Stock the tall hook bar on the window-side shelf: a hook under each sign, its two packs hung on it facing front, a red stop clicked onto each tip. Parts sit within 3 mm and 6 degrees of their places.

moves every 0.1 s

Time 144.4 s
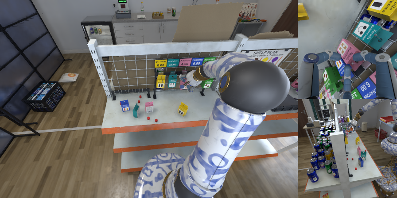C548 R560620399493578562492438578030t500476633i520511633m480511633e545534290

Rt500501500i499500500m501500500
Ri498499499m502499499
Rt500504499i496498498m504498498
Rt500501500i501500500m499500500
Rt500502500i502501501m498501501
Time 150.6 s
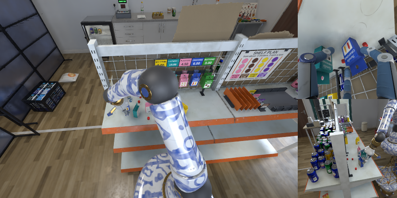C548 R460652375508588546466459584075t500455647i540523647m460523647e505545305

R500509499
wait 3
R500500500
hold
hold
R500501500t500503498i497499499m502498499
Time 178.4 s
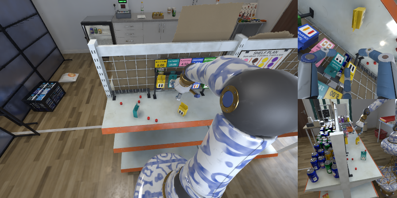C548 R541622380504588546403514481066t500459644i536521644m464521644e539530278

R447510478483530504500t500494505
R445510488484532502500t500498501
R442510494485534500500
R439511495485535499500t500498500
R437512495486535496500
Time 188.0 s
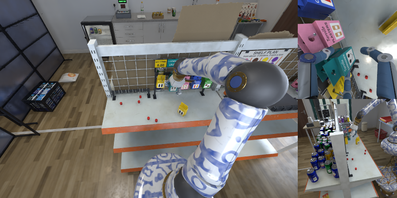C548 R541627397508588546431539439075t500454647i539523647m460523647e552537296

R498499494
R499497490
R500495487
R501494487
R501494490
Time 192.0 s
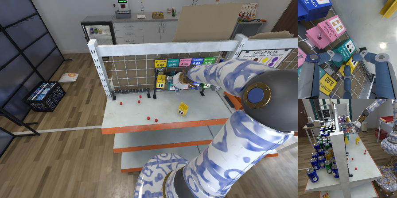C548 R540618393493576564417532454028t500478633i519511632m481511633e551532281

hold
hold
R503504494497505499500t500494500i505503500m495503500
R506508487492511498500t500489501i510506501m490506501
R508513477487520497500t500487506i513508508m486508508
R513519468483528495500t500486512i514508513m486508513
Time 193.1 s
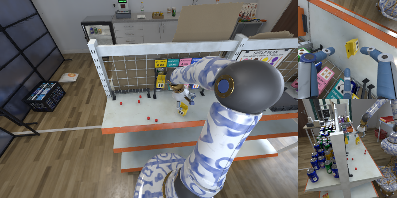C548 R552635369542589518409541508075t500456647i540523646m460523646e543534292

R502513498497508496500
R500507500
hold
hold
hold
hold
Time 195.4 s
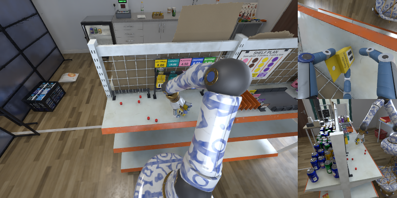C548 R552654369545589511411543514064t500459643i535520643m467519640e546542307

Rt500502499i498499498m501499499
Rt500503500i497498500m506496498
Rt500506501i494497501m509494498
R500499500t500507499i493496499m509494497
R500495500t500508497i494497498m508494496
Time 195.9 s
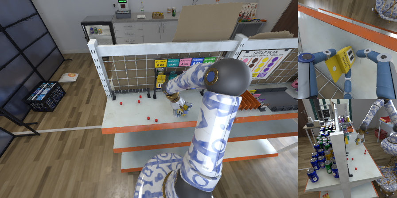C548 R552654368545589511411543515055t500461642i528516640m470520639e546542307

R499489500500499500500m506493496
R494480502500494500500m505492497
R486472506499487501500
R475468510499477502500
R466468514498468503500m504490497
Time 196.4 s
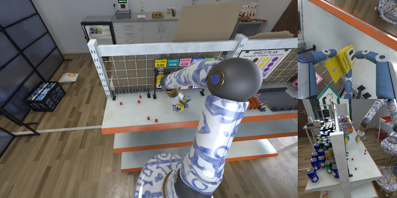C548 R545642371540589519409542495052t500462641i525515639m471521638e543537298

R461468515499462501500e497490477
R460469517501461500500
R464472518502465499500
R469476519502470499500
R479484516501480499500
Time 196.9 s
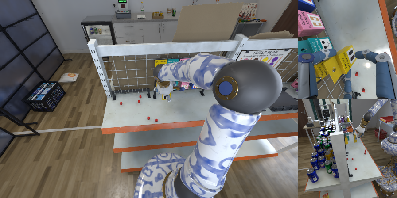C548 R525626381521589541432543440053t500461641i525515639m471519638e542533290

R490493512501491500500
R496498507501497500500
R500499502501499500500
hold
hold
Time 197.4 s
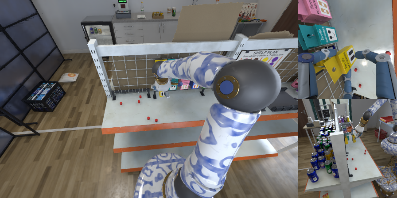C548 R522624385517588543438544435053t500461641i525515639m471519638e542534291

hold
Rt500508498m504491498
hold
hold
R499501505501502501500
R498501510502505501500
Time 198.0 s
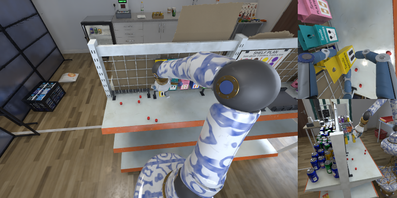C548 R522624386517588544437544436053t500461641i525515639m470519638e543534292

R498502514502506501500
R498502516502506501500
R498501516
R499500515501501500500
R499500515
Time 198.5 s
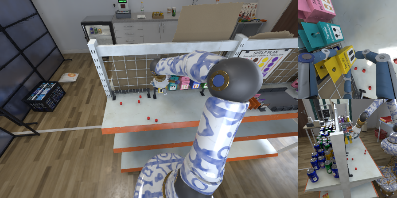C548 R521625394520587544432545443053t500461641i525515639m470519638e543538300

R498500515
R499502510
R500503503
hold
hold
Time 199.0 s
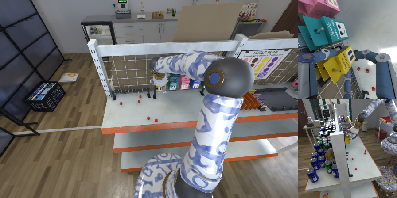C548 R520626398520587545432545443053t500462641i525515639m469519638e544540304

hold
hold
hold
Rt500504499m502496499
Rt500500501m501500500
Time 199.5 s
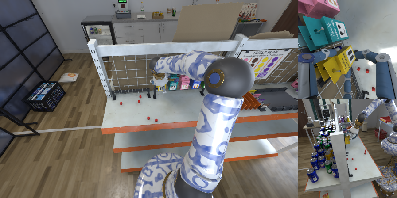C548 R520626398520587545432545443053t500461641i525515639m469519638e544540304

Rt500499501i501500501m499500501
Ri502501503m499501503
Rt500498502i502501504m498501503
Rt500497503i502502504m498501504
Rt500494505i508505505m494503506
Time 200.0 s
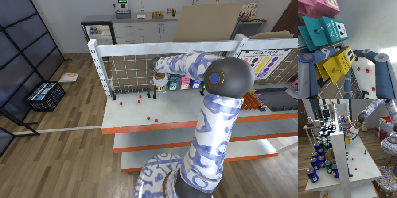C548 R521626398520587545432545443061t500457644i528517643m466521643e544540304

Rt500497503i509505504m494502505
Rt500498502i509505503
Ri506503501
R499500499
R498499497
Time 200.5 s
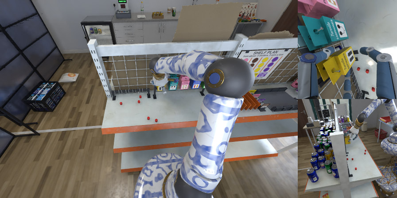C548 R520626398520587545432545443074t500454647i538522647m461523647e544540304

R498497491t500500499
R500494484
R501490481
R501487480
R501489485
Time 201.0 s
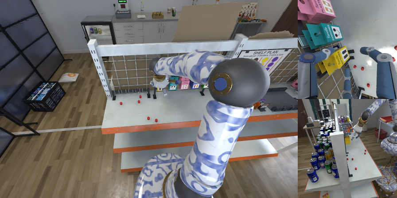C548 R520621389520587545432545443075t500454646i539523647m461523647e542535295

R501495493
hold
hold
R500499500
hold
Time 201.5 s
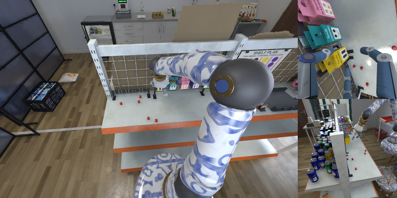C548 R520621388520587545432545443075t500454646i539523647m461523647e541534292

hold
hold
R499504496497504503500t500505496i495497494m505497495
R498509490493508507500t500510491i490494487m510494488
R497517483487513512500t500512488i490494487m511494487
R495524476482519517500t500512490i491495491m509495491e517509517
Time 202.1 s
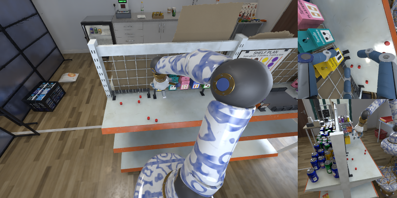C548 R520625383515593533421532448053t500464638i529517636m471517636e543535295

R494528472479522519500t500508495i491495497m509495496e521512520
R494529470477524519500t500505498i491495499m509495499e522515521
R494530469475525517500t500503500i489494500m511494500
R494531470473525514500t500504500i489494500m511494500
R494531471472524512500t500506500i495497500m505497500
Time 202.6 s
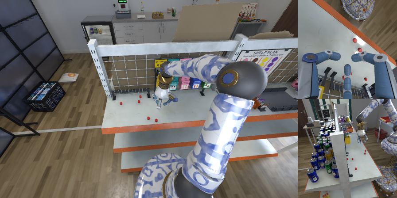C548 R515641366489599489402487486025t500474633i515509633m484509633e554544307

R494531472472522511500t500509499i495497499m505497499
R495529480478518508500t500512500
R497527490484513505500t500501498i495497497m505497497
R498520497491507503500t500499500i499499500m501499500
R499512502t500503500
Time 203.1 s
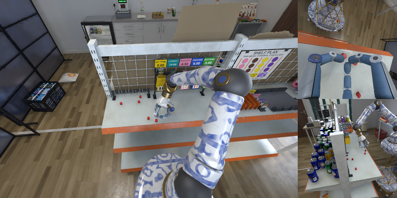C548 R512656356469587461405476522011t500482632i509506631m490506631e562557319

R500505502t500506498i495497497m505497497
R500502500t500501501i501500501m499500501
R500500500500500500500t500501500i499500500m501500500
Rt500501501i503502502m497502502
hold
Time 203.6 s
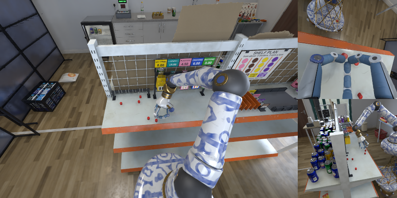C548 R512657357469587461405476522007t500487632i509506632m490506632e562558320

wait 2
Ri501501503
hold
Ri501501503
Ri502501503
Ri502501503
Ri502501503
Ri502501503
Ri503501503
Ri503501503
Ri503501503
Ri503502503
Ri503502503
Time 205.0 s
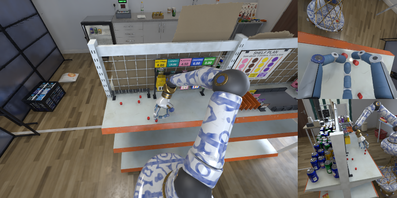C548 R512657357469587461405476522014t500488632i518510644m489506633e562558320

R500501500i503502503
R500504500
R499509501500500501500
R498514502
R498517502i500500501
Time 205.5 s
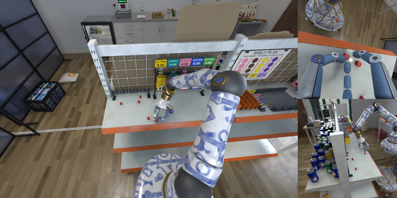C548 R512662357468586461406475522017t500488632i521512646m489506633e562560322

R499515501500499500500
R499511500
R499506499501500500500
R499503499
hold
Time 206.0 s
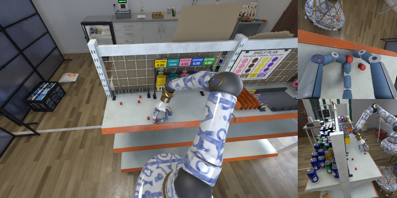C548 R511666357468587461406475521017t500488632i521512647m489506633e562563325

hold
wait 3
Ri494497501
hold
Ri494497501
Ri493496499
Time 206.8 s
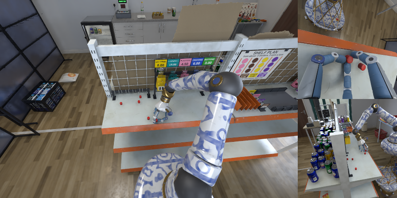C548 R511666357468587461406475521013t500487632i516510648m489506633e562563324

Ri492495499
hold
Ri491494497
hold
hold
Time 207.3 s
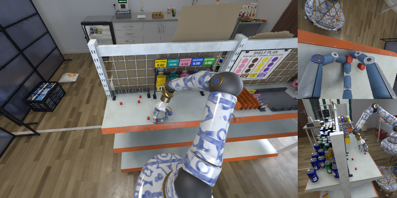C548 R511666357468586461406475521012t500487632i515508649m489507633e562563325

hold
R501498500
R501494500
R501486500502500500500t500501500i494496498m502499499
R503479502505500501500i494497498
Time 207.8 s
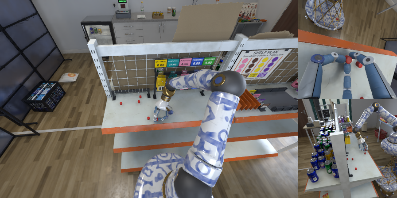C548 R511662358468587463406474521011t500487633i512506649m488507633e562561322

R509472508513501503500
R515467514522502505500i493496498
R521463517530503507500
R524462520536503508500e519471438
R525462522538503508500e524482438
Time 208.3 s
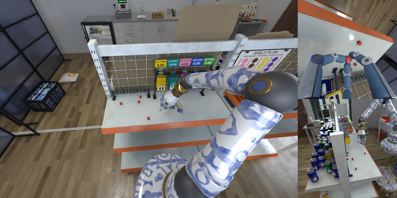C548 R521643368457590513410457506011t500487633i512506650m488507633e568545298

R525463523538503508500
R526463523539503508500
R526463523540504508500
R526463524539504508500
R524464525538504508500
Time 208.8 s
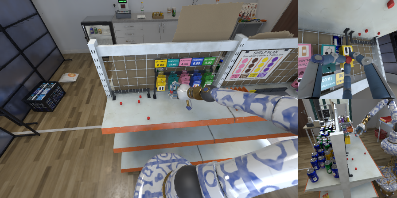C548 R535621383451552570416452477011t500487633i512506650m488507633e591553272

R519472526531504506500
R513483525522503505500
R505493520513501503500
R501500513
R499501506
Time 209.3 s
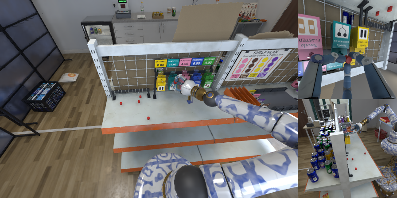C548 R540614393451528583417455466011t500487633i512506650m488507633e607574272

hold
R500500500
hold
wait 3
R501502503498498501500
R503505506496496501500
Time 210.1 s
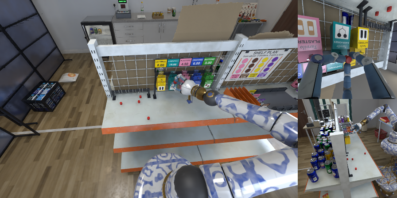C548 R540615394449529581418454465011t500487633i512506650m488507633e608575273

R503504507497497501500
R501501505
R500500503499500500500
hold
hold
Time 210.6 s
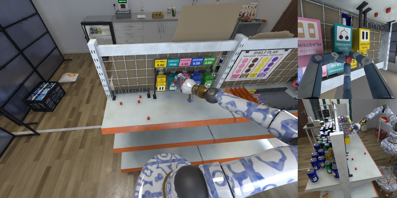C548 R540616396447531579419452465011t500487633i512506650m488507633e608576275

hold
R500500501500499499500
R500500502
R500500503
R500499503
hold
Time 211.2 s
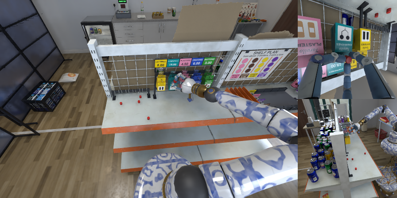C548 R540615397447531579419453464011t500487633i512506650m488507633e607576277

hold
R500500500
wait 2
R500500502
R500500504
R500500505
R499500504
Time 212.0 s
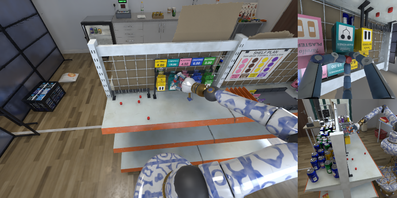C548 R540616399447531579419453464011t500487633i512506650m488507633e607576278

R499500503
R500500503
R500500501
R500500498
R501500497i493496497
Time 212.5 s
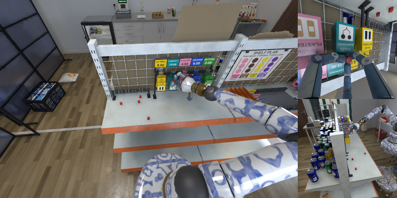C548 R540616399447531579419453464011t500487633i512506650m488507633e607576278

R501500496i492495497
Rm503499498
Rm504499497
Rm505499497
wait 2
Ri506503500
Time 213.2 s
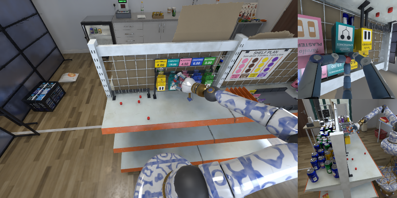C548 R540616398447531579419453464010t500487633i511505650m487507633e607576277

hold
Ri506504500
Ri507504501
Ri504503501
Ri502501501
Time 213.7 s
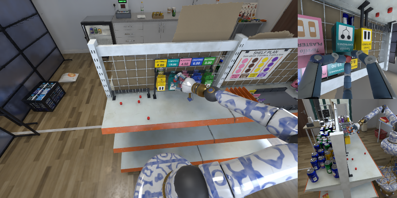C548 R541615398447531579419453464016t500487633i520510651m489507633e607576277

hold
Ri499500500
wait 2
R500500498
R501499494
R503499486499500500500
R502500479497500500500
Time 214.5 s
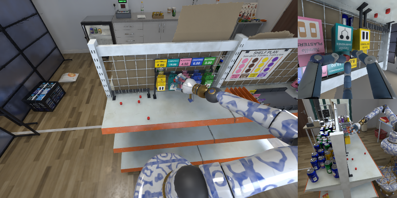C548 R541615395447532579419453465013t500488633i519510651m491506631e608575274

R494506473489501501500i502501499
R484514471479502503500i505503499
R473522472470502504500i505504499
R466528474463503505500i504503499
R462531476459504504500i501501498
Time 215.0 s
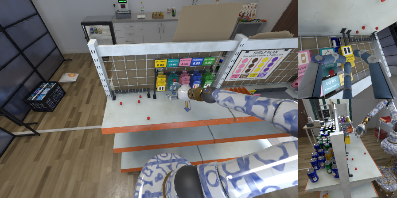C548 R531626379447559561422438492017t500488633i523513650m492506631e592554273

R461531477459505503500i499500498e439460540
R461529477460507501500i498499498e440472542
R462528477460508498500i498499498e448485544
R463529477461508496500
R465530479463508496500
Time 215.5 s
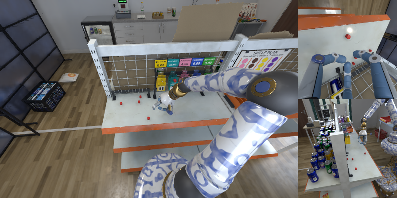C548 R510644365451586510426452547015t500488633i521512647m492506631e564542297

R471530485470507496500
R478528492478505497500
R487521499488502499500
R496513503496501500500
R499505502
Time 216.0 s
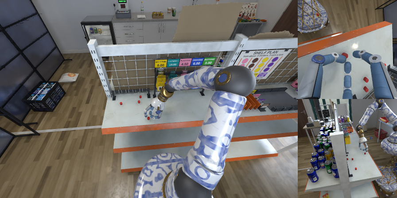C548 R500657360453587482429476566015t500488633i521512647m492506631e559552315

R500501501500500500500
hold
R500500500
hold
hold
hold
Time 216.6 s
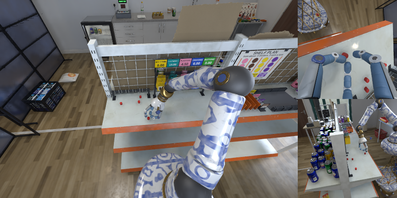C548 R500657361453587482429476566015t500488633i521512647m492506631e559552316

R499504501
R499509501
R498513502
R498516502501499500500
R499515501
